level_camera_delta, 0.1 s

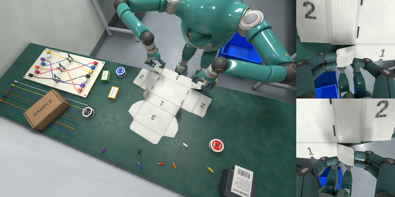R -25 778 566, 18 98 -9, -83 20 51, 33, tips 0 -25 130, 12 26 131, -12 26 131. L 230 782 411, -16 98 10, -83 -19 52, 34, tips 0 24 129, 12 -27 131, -12 -27 131. Base. Camera 824, -11 91 39, 99 12 0

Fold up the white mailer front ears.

R523480485495499492495t500500500i500495498m500495498 L475479515505500508494t500500500i500506498m500507498 B500500500
